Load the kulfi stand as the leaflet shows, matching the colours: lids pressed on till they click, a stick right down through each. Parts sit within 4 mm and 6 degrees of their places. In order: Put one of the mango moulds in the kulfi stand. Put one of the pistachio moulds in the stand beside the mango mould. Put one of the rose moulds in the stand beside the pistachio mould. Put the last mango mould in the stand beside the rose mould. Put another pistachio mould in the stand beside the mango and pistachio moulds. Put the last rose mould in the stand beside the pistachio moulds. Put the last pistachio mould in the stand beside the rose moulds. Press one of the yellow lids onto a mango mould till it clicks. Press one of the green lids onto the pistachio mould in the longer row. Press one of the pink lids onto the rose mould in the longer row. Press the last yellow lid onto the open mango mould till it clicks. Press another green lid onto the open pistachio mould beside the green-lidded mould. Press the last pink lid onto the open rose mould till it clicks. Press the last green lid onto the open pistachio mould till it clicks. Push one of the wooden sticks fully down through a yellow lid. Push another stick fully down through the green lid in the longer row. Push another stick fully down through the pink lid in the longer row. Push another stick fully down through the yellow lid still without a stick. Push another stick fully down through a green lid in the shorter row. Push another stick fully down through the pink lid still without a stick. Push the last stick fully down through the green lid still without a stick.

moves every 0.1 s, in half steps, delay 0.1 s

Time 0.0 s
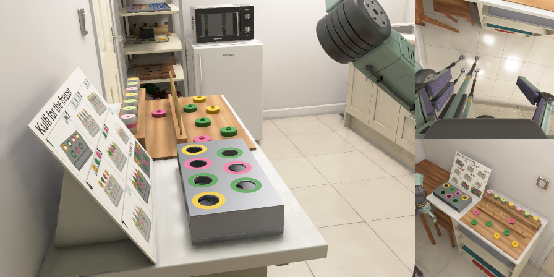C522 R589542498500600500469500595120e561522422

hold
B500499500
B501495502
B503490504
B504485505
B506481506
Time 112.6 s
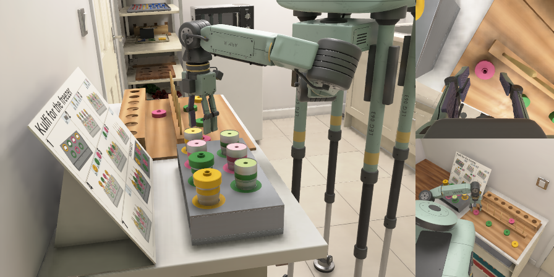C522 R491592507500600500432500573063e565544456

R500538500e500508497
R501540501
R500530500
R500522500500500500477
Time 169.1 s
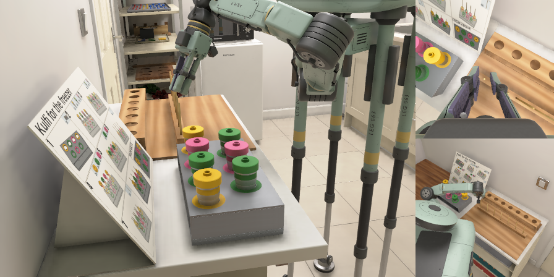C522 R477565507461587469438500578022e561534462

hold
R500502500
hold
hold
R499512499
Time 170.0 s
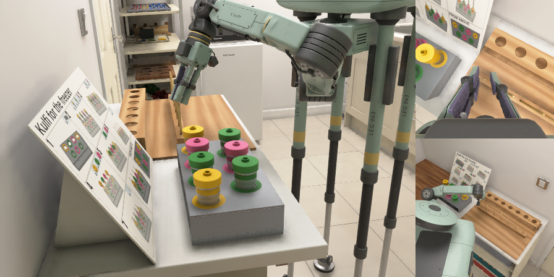C522 R477572507461587469438500578022e560538460

R500546500
R500534500
R500522500500500500478
R500512500
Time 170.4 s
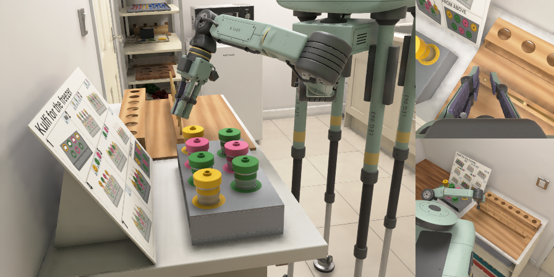C522 R476582507461586469438500578022e560541459

R500506500
hold
hold
hold
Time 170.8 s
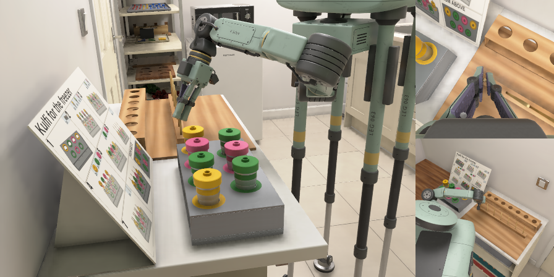C522 R476583507461586469438500578005e560542458

R500482500
R500460500
R500434500
R500418500500498500500
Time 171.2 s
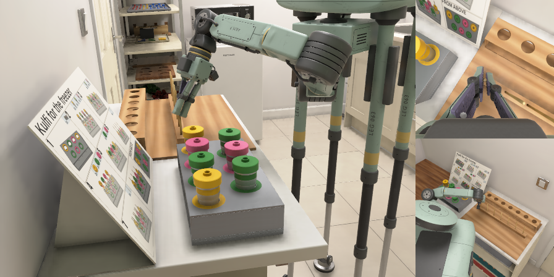C522 R476579507461587469438500578004e560541459

R502410496500494500500
R502414487500492500500
R507426461500490500500e514482506
R512436431500488500500
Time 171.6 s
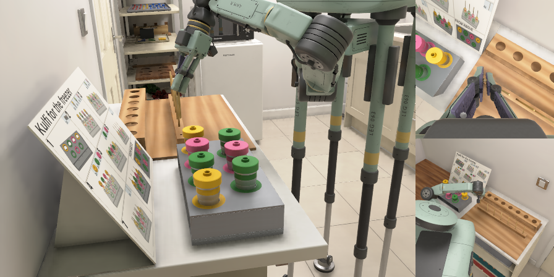C522 R477561505462587468435500576004e561533463

R517450407500488500500
R519462397499488501500
R519470392499488501500
R521474390499490499500
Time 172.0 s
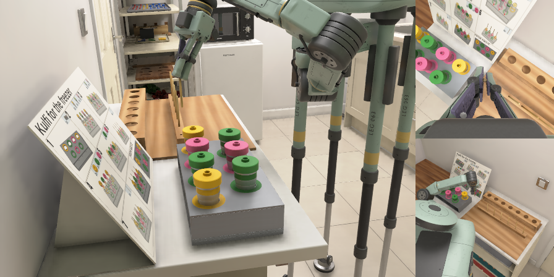C522 R480550488465587465429499571004e569533461

R522478389499492499500
R521482388499492501500
R522486389499492501500
R522486389497492500500
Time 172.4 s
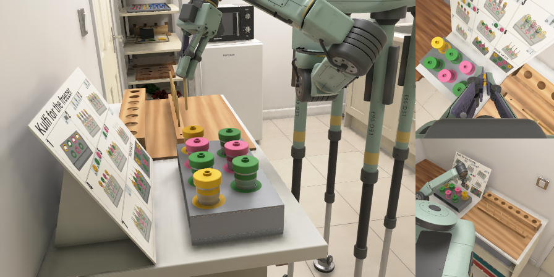C522 R485545464467587463425499566004e578537458

R521486390497494500500
R520486389499494501500e514514495
R521488388499492501500
R520490389500492500500
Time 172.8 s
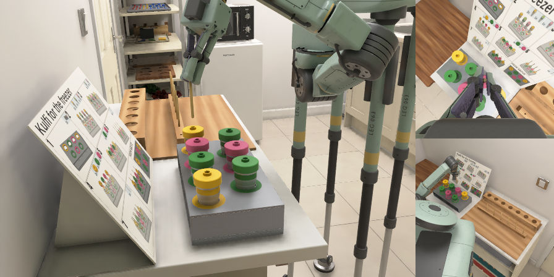C522 R489542440469587462422500562004e583539457

R519490392497492500500
R518492399497492500500
R516498411497492500500
R512502428499492501500
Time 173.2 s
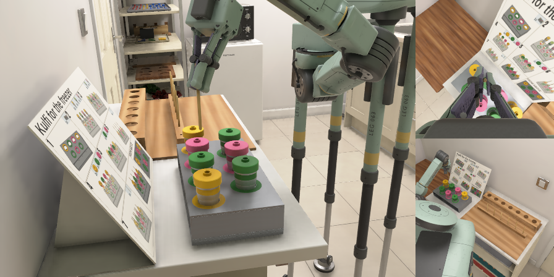C522 R494540417471587460418500558004e583539457

R507510455499492501500
R504518475497494500500
R499528490497496500500
R499534499
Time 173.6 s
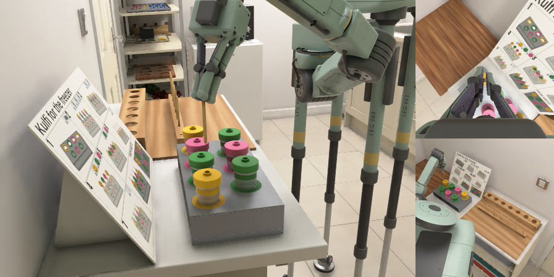C522 R496542406473587458415500553004e582540457

R499528501
R500516500
R500506500
hold
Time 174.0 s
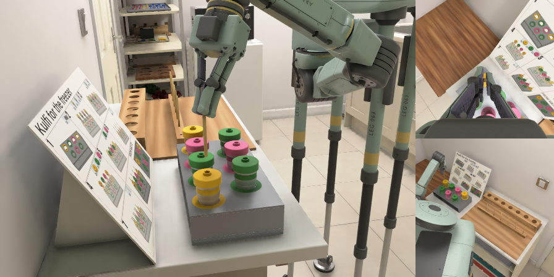C522 R496548405474586457415500553004e585543456

hold
hold
R501516501e502514493
R500530503
R499538501
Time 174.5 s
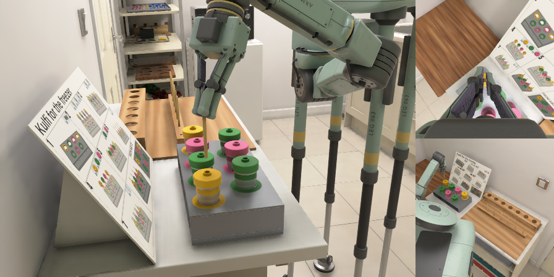C522 R496549406474587457415500553004e585544455

R499538501
R500540500
R500542500
R500552500
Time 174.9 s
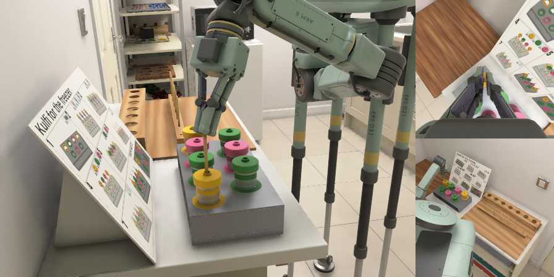C522 R496557406474586457415500553004e587549454

R500558500
R500554500
R500540500
R501526501
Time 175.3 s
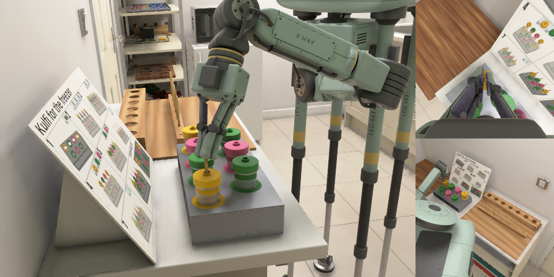C522 R496569406474586457415500553004e590555452

R500516500
R500508500
hold
hold
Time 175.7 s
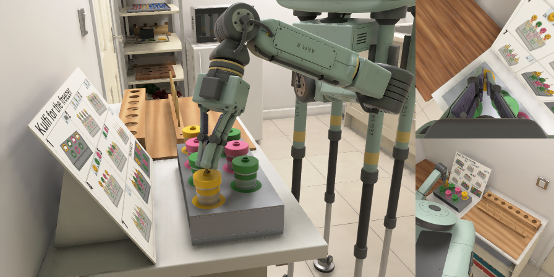C522 R496572406473586457415500553004e592557452

R500504500501500499516
hold
hold
hold
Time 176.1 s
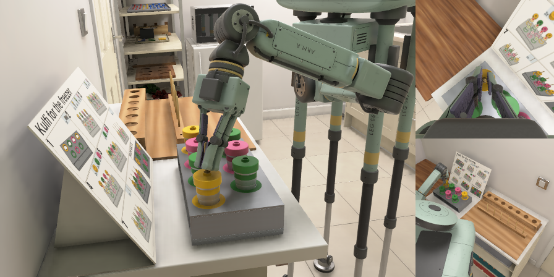C522 R496573406474587458415500553013e591558452

hold
hold
hold
hold
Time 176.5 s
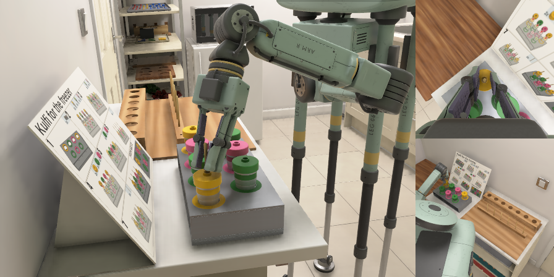C522 R496573406474587458415500553022e591558452

R500482500
R500462500500502500500e491486503
R500444500500504500500e487480504
R500436503500506500500
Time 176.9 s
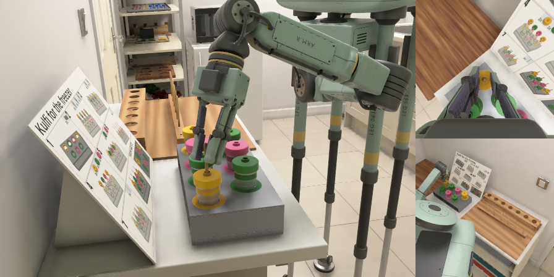C522 R496568406473587458416500554022e590556452

R495440518500508500500
R490448539499512501500
R488464566500516500500
R486478587500516500500
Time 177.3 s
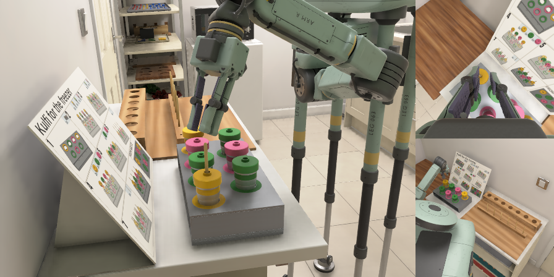C522 R494556412470586460420500560022e588550454

R481488603500514500500
R481496605500512500500
R479500607501512499500
R479504610501510499500e483498499
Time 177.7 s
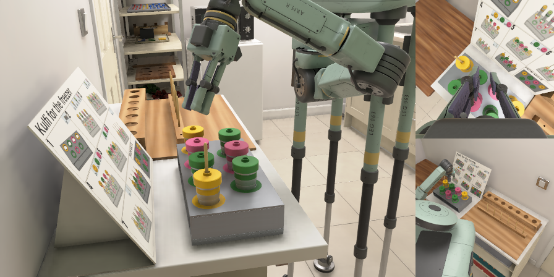C522 R491553433466586463426500567022e589548454

R479506610501510499500
R481508605503510500500
R481508608501512501500
R481512608500512500500
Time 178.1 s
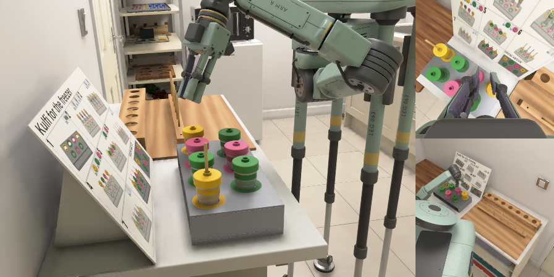C522 R486555457463586465431500573022e585546455

R478512605501512499500
R478510608503512500500
R479508607503510500500
R481510605501510499500
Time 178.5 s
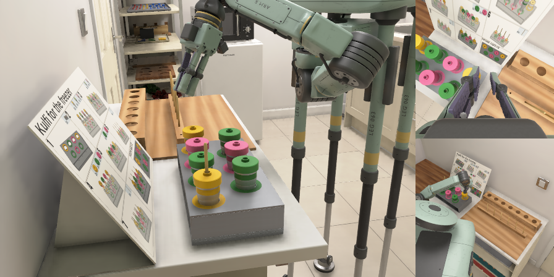C522 R482557480461586469438500578022e578542456

R479510607500510500500e440478515
R479510607501508501500
R481510603503508500500
R481512603501510499500
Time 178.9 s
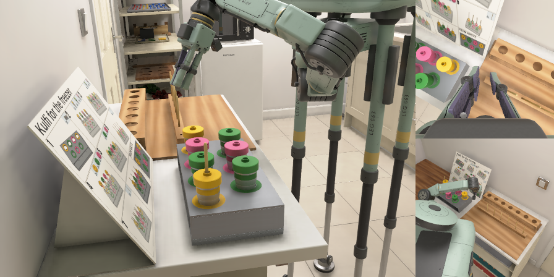C522 R478559502459586471443500582022e566537459

R483512593500510500500
R486510579500510500500
R491510555501510501500
R493512537503510500500
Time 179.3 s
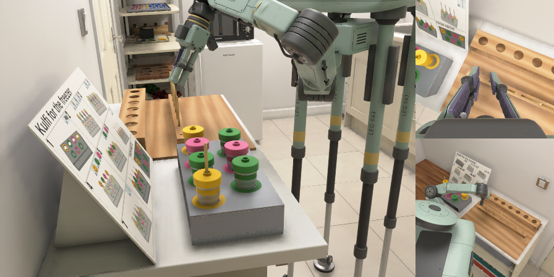C522 R475561521457586474449501586022e554531466

R497520517501508499500
R498524504
R500522500
R500514500
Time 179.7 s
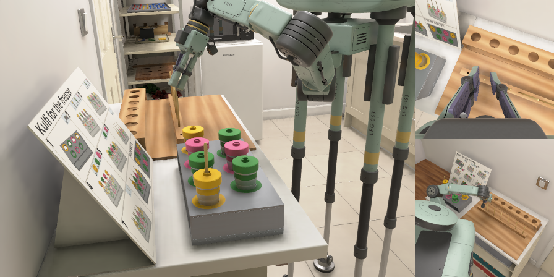C522 R474566524456587476452500588022e551532466

R500506500
hold
hold
hold
R501512499
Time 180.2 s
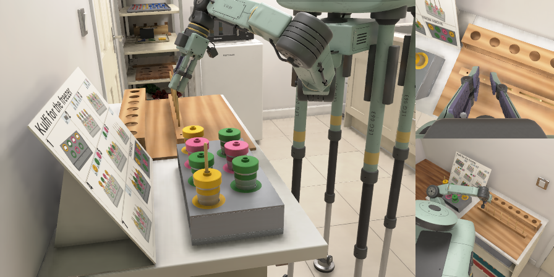C522 R474567524456587476452500588022e551532466

R500526497
R499542499
R500552500
R500552500
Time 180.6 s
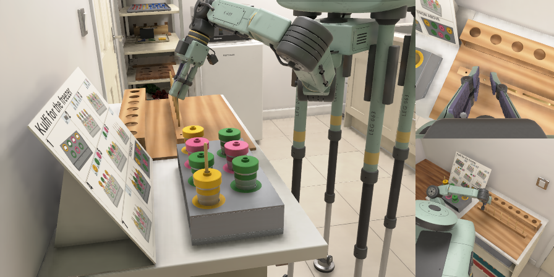C522 R474573524456587476452500588022e551534465

R500546500
R501534501
R501522501501500501478
R500512500
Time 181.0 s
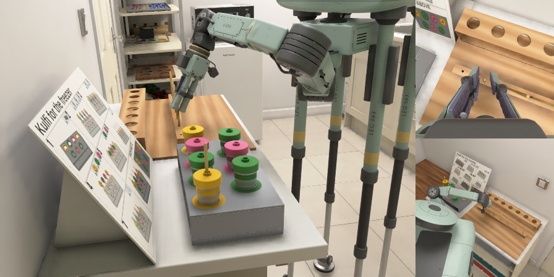C522 R474582524456587476452500588022e550537463

hold
hold
R500500500
hold
